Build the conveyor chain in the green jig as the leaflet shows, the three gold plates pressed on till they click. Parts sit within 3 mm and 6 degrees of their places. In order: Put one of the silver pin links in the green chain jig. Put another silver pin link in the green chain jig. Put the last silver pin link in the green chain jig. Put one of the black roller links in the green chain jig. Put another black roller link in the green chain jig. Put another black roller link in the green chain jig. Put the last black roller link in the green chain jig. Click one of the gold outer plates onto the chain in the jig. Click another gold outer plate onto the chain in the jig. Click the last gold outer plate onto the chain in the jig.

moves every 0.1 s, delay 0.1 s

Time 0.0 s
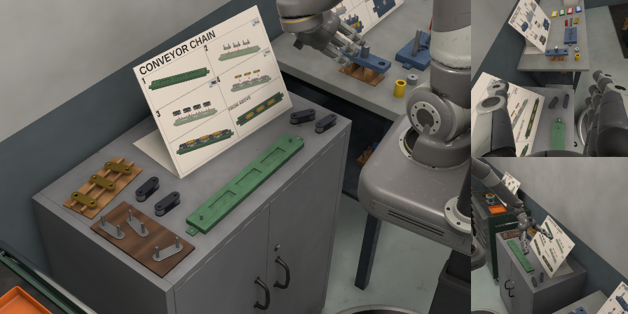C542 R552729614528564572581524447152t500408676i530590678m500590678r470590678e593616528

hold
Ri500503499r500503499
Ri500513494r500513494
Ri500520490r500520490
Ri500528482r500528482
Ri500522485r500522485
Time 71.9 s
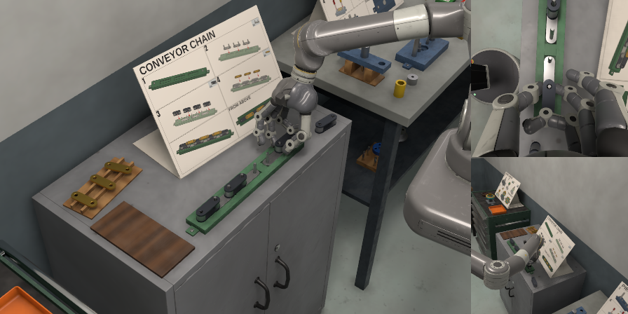C542 R529794588474592471422498563014t500479677i530539678m500516678r470475619e644713604

Rt500493497m500504499
Rt500484498m500508498
Rt500479500
Rt500473502m500509498
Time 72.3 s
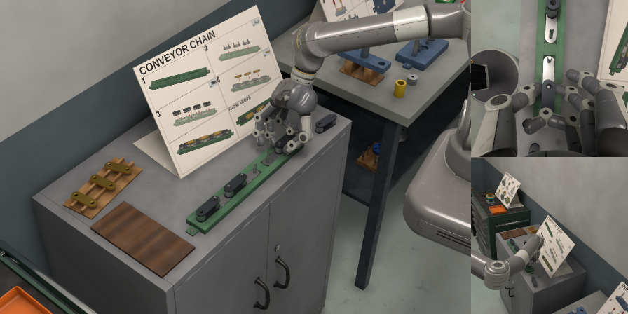C542 R528795588473592471422497563024t500472673i530539678m500520677r470475619e644713604

Rt500480503m500512501
Rt500499503m500509502
R500500500t500511501m500505502
Rt500514500
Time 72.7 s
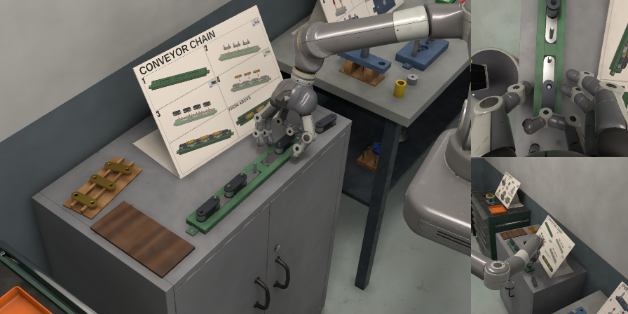C542 R528795588473592471422497562054t500454676i530539678m500531677r470475619e644713604

Rt500511499
hold
hold
R500489500
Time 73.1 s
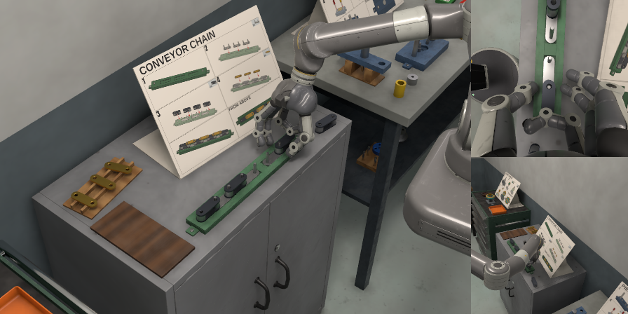C542 R528795588473592471422497562042t500466676i530539678m500531678r470475619e644713604

R502479502
R513480511500502500500
R525487522499504500500e526494493
R532493529498505499500e531499491
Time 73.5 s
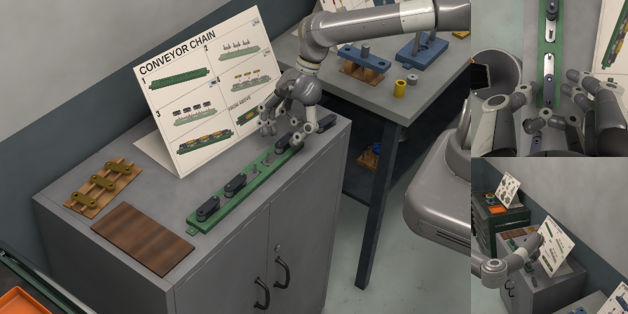C542 R532788592473592472423497564041t500467676i530539678m500531678r470475619e647709603

R534497530498505499500e529501491
R533499530499505499500e528501490
R533502530499505499500
R534504530499504499500
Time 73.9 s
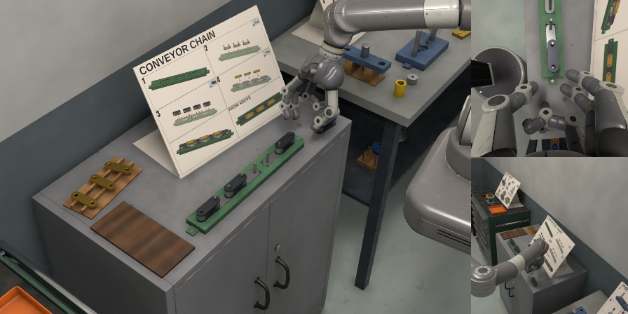C542 R549787607471592472430499571041t500467676i530539678m500531678r470475619e663709598

R532503529499504500500
R525506521499504500500
R516508514
R507505507500501499500
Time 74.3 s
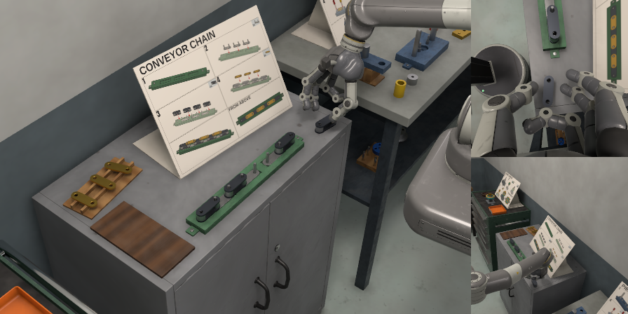C542 R560789616469591473433500574041t500467676i530539678m500531678r470475619e669710595

hold
hold
hold
R500509500
